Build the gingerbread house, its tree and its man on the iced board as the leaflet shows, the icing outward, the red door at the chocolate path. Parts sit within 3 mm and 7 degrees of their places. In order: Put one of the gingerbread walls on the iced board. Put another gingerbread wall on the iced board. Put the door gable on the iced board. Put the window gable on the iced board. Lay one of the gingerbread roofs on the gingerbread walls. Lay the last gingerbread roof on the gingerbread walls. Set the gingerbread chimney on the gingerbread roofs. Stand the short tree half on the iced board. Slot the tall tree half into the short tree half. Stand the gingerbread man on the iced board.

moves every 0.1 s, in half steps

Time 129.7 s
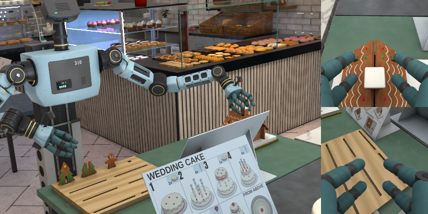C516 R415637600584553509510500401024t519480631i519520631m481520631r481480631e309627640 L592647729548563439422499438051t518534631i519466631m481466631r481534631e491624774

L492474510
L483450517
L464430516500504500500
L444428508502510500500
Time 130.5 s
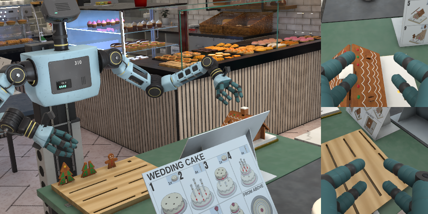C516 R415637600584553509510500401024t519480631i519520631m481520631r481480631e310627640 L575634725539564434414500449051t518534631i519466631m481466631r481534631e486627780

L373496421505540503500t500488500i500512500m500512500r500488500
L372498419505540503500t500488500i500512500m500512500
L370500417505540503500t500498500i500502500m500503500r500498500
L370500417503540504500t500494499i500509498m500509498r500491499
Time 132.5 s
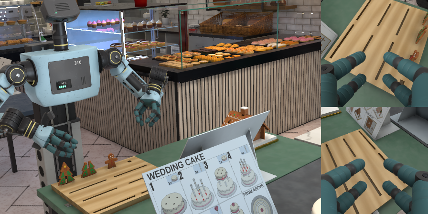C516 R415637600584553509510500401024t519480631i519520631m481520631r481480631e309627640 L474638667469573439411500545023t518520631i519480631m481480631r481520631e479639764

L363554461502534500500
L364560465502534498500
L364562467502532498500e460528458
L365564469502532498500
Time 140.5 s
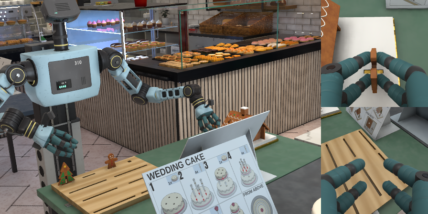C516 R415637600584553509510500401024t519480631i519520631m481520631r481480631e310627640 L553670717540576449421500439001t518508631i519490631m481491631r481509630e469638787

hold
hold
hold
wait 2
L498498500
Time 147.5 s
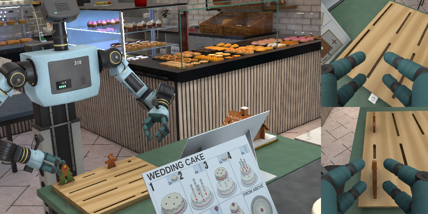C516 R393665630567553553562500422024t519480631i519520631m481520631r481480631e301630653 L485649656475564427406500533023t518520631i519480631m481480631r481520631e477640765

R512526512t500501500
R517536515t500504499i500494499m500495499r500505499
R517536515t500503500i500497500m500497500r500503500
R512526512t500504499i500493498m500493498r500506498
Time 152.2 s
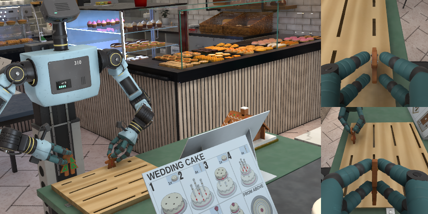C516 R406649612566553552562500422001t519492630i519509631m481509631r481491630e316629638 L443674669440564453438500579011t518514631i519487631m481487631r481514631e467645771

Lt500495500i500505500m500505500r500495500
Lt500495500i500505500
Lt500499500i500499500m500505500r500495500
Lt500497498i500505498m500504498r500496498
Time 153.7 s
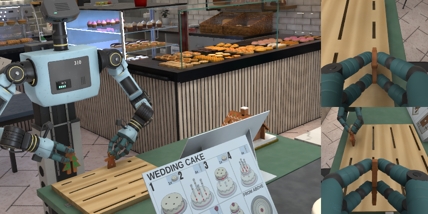C516 R409647613566553553562500422001t519492630i519509631m481509631r481491630e318629638 L442671669440564453438500579001t518509630i519491631m481491631r481509630e468645771

R595442546t500511495i500481490 L518426511
R609434552 L543424527
R615430555 L570424543
R617426557 L593424555
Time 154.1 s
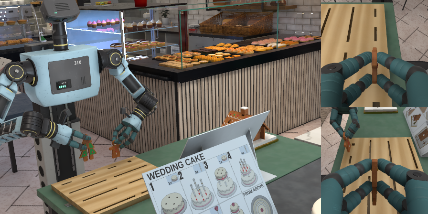C516 R425638621566554553562500422001t519492630i519509631m481509631r481491630e327630634 L449659673440565453438500578001t518509630i519491631m481491631r481509630e472642772

R619426556 L606424563
R617426555502500500500 L611422566e539458536
R611430554 L613422568
R595438546 L611424566
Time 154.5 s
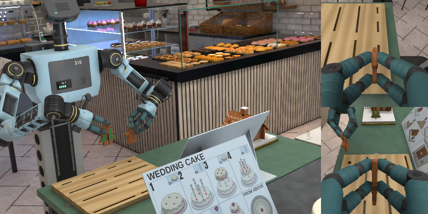C516 R443627629566553553563501422001t519492630i519509631m481509631r481491630e342629631 L466647683440564453438500579001t518509630i519491631m481492631r481509630e478636778

R576450538 L607428565
R549466526 L593436555
L575446546
L548464528
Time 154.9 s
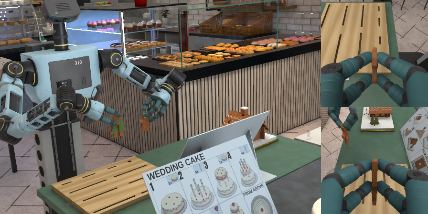C516 R451622633566553553562501422001t519492630i519509631m481509631r481491630e351627629 L481638691440564453438500579001t518509630i519491631m481492631r481509630e483630782

hold
L507492507
hold
hold
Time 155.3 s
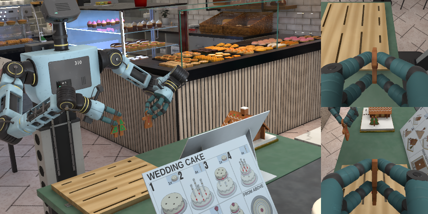C516 R451622633566553553562501422001t519492630i519509631m481509631r481491630e351627629 L483636692440564453438500579001t518509630i519491631m481492631r481509630e484628782

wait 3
R496500499
L496500499
hold
hold
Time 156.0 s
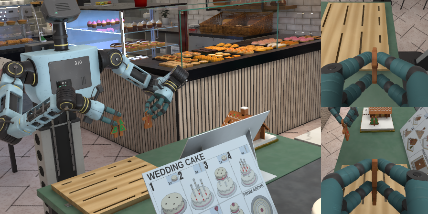C516 R451622633566553553562501422001t519492630i519509631m481509631r481491630e351627629 L483637692440564453438500579001t518509630i519491631m481491631r481509630e484628782

hold
R496498501
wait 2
B500502500
B500506500
B500514500
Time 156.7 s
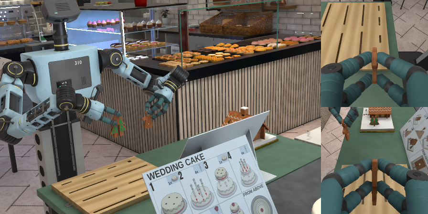C516 R451622633566553553562501422001t519492630i519509631m481509631r481491630e352627630 L483637692440564453438500579001t518509630i519491631m481491631r481509630e485628783

B500522500
B500530499
B500536499
B500542499
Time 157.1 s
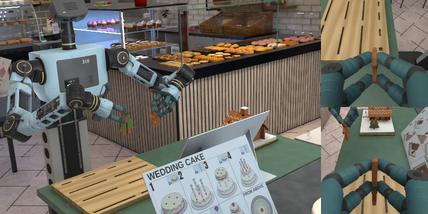C516 R460622640566553553562501422001t519492630i519509631m481509631r481491630e360627637 L492637699440564453439500579001t518509630i519491631m481492631r481509630e493628790

B500548500
B501554499
B501559499
Lt500490496i500519490 B500563499
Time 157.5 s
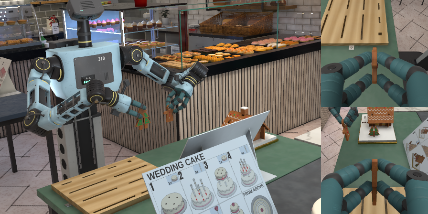C516 R477622653566553553562501421001t519492630i519509631m481509631r481491630e377627650 L508636712439564453439500579001t518509630i519491631m481491631r481509630e511628802

B500566499
B500568499
B501569499
B500570499
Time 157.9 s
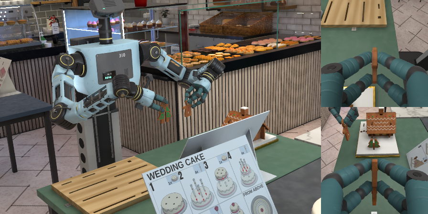C516 R498622670566553553562501421001t519492630i519509631m481509631r481491630e399627667 L530637729439564453439500579001t518509631i519491631m481492631r481509630e533628819

B500570499
B500569499
B501567499
B501564499
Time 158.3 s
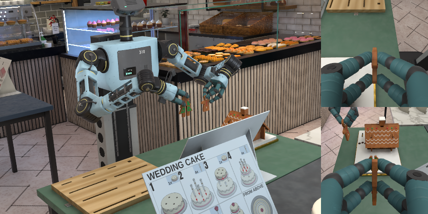C516 R521622687567553552562501421001t519492630i519509631m481509631r481491630e421627685 L553637746439564453439500579001t518509631i519491631m481492631r481509630e555628836

B500561499
B500556499
B500551499
B501546499
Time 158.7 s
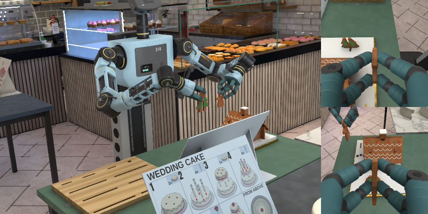C516 R539622701567553552561501421001t519492630i519509631m481509631r481491630e439627699 L572637760439564453439500580001t518509631i519491631m481492631r481509630e574628850

B500540499
B500533499
B500525500
B500518500
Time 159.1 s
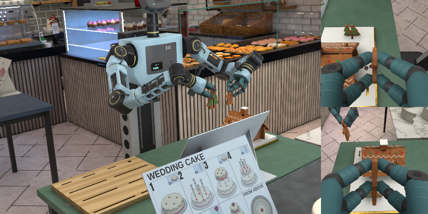C516 R551622710567553552561501421001t519492630i519509631m481509631r481491630e450627708 L583637769439564454440500580001t518509631i519491631m481492631r481509630e585628859

B500511500
hold
hold
hold
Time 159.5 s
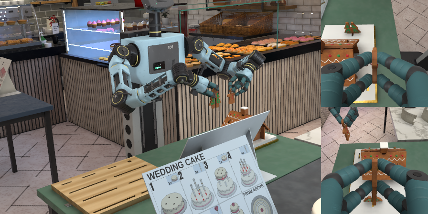C516 R552622711567553552561501421001t519492630i519509631m481509631r481491630e452627710 L585637770439564454440500580001t518509631i519491631m481492631r481509630e588628860

R497528505
R497558509500498498500
R498592513
R496608513498498498500
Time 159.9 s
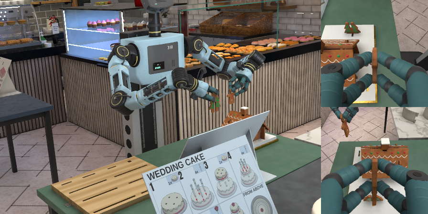C516 R552628712567553553562500421001t519492630i519509631m481509631r481491630e451629711 L585637770439564454440500580001t518509631i519491631m481492631r481509630e588628861

R494616513498498498500
R494612511t500510496m500481490r500518491
R495600509498498500500
R497580507
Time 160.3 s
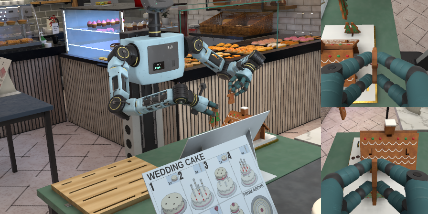C516 R552646714567552553563499422001t519491631i519509631m481508631r481491630e448635716 L585637770439564454440500580001t518509631i519491631m481492631r481509630e588628861

R498554502
hold
hold
hold
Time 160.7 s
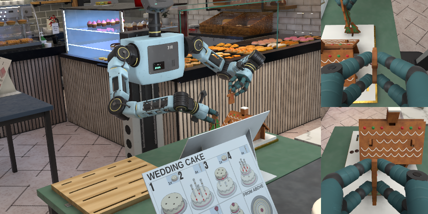C516 R552653714566553553563499422001t519491631i519509631m481508631r481491630e448636718 L585637770439564454440500580001t518509631i519491631m481492631r481509630e588628860

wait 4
R498498502
hold
hold
R498510502
R499522504502498498500
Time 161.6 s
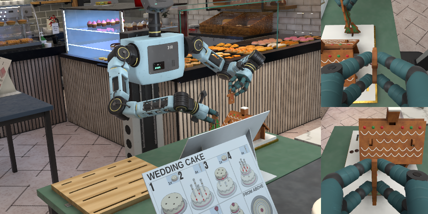C516 R552653714566553553563499422001t519491631i519509631m481508631r481491630e448636718 L585637770439564454440500580001t518509631i519491631m481492631r481509630e588628860

R499534504
R498540502
R498542502500500500500
R498544502
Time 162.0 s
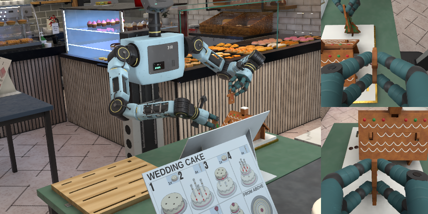C516 R552659714566552554563499423001t519491631i519509631m481508631r481491630e448638720 L585637770439564454440500580001t518509631i519491631m481492631r481509630e588628860

R498544500
R498542500 Lm500519490
R498538500
R498534500
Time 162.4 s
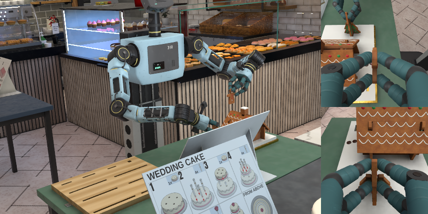C516 R552666714566552554563499423001t519491631i519509631m481508630r481491630e448639721 L585637770439564454440500580001t518509631i519491631m481492631r481509630e588628860

R498528500
R498520500
R498512502
hold
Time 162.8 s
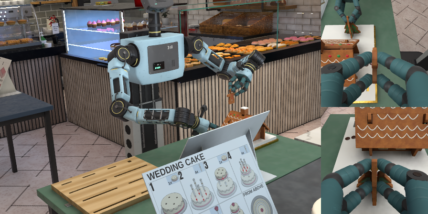C516 R552669714566553554563499423002t519491631i519509631m481508630r481491630e449640722 L585637770439564454440500580001t518509631i519491631m481492631r481509630e588628860

hold
hold
R498500500t500508497i500486493m500486493r500514493 L502522500
Rt500503499i500495498m500495498r500505498 L508548497500498500500
Rt500499500i500501500m500501500r500499500 L515580493
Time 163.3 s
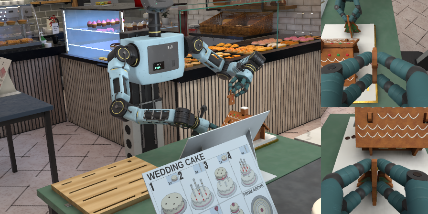C516 R552669714566553554563499423002t519491631i519509631m481509631r481491630e449640722 L585639770439564454439500580001t518509631i519491631m481492631r481509630e587629861

Rt500497500i500503500m500503500r500497500 L521602490500496500500
Rt500495500i500505500m500505500r500495500 L521612490
Rt500492500i500507500m500508500r500492500 L519614493500494498500
Rt500494500m500506500r500494500 L513602496500496498500
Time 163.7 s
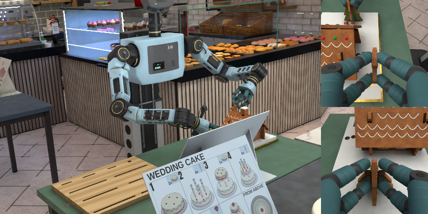C516 R552669714566553554563499423012t519486631i519514631m481514631r481486631e449640722 L589655768439563452438500578001t518509631i519491631m481492631r481509630e584632860

R496494501t500495500i500505500m500506500r500495500 L510586498
R487474494t500497500i500504500m500504500r500497500 L506556499
R479450483t500495500i500506500m500506500r500494500 L502530500
R475420474496500503500t500491500i500510500m500509500r500491500
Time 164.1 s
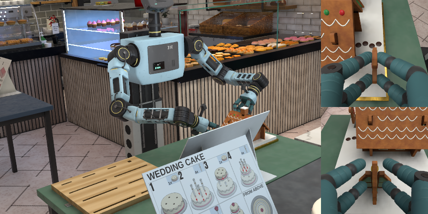C516 R551667714566553554563499423024t519480631i519520631m481520631r481480631e448639721 L590666768440564452437500578001t518509631i519491631m481492631r481509630e582635859

R476396468495500507500i500508500m500508500r500492500
R481376463490500514500
R487368460489500516500
R492378463489500516500
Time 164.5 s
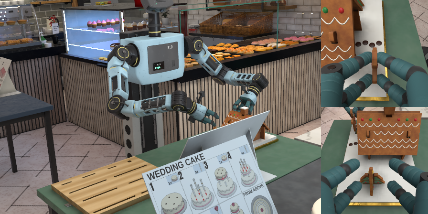C516 R548650708563558551563500422039t519472631i519528631m481527631r481473631e447633715 L590667768440564452437500578001t518509631i519491631m481492631r481509630e582635859

R495400470490500514500
R497432482
hold
hold
